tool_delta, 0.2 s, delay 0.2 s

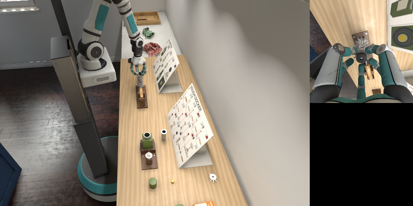R -131 900 1337, 0 100 0, 45 0 -89, 42, tips 0 -29 146, 28 -9 147, 17 23 146, -17 24 147, -28 -9 147. Base. Camera 1059, -1 67 74, 100 2 0

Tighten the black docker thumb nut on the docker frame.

R500500500500500402499t500500500i501500500m500500500r500500500l500500500 B500500500
